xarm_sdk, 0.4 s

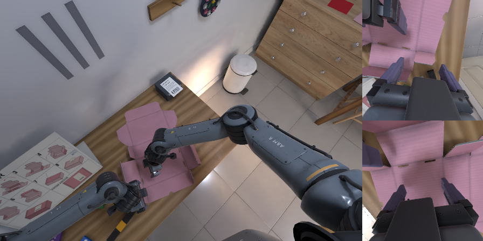R 362 85 45, 0 31 -95, 100 0 0, 94. L 248 161 94, 0 0 -100, -100 0 0, 94. Base. Camera 212 -20 927, 34 -14 -93, -38 -93 0
right.set_servo_cartesian([362.2, 85.0, 45.5, -179.9, -17.9, 90.2])
right.set_gripper_position(847)
left.set_servo_cartesian([248.5, 160.6, 94.0, -179.9, 0.0, -90.2])
left.set_gripper_position(850)
base.move(0.0, 0.0, 0.0)

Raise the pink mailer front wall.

right.set_servo_cartesian([362.5, 82.8, 44.7, -180.1, -17.9, 90.0])
left.set_servo_cartesian([248.3, 158.8, 94.1, -179.9, 0.1, -90.1])
base.move(-0.1, -0.1, 0.0)
